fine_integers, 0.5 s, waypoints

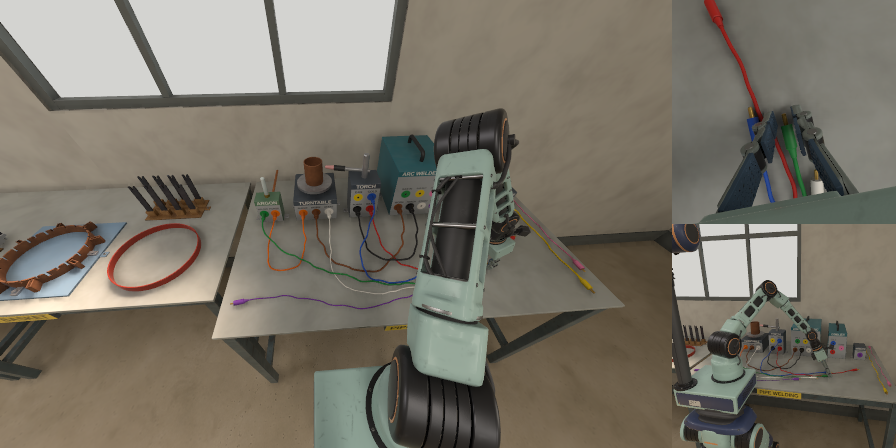R 427 -450 807, 10 -40 -91, -97 -24 0, 23. Base. Head -4 46. Camera 1 129 1482, 69 -5 -72, -7 -100 0
42651,-44979,80727,22314,-17477,4832,2345,0,0,0,-706,8023

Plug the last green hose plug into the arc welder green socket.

42499,-44289,80368,22318,-17480,4862,2342,15,-1,-3,-683,8015
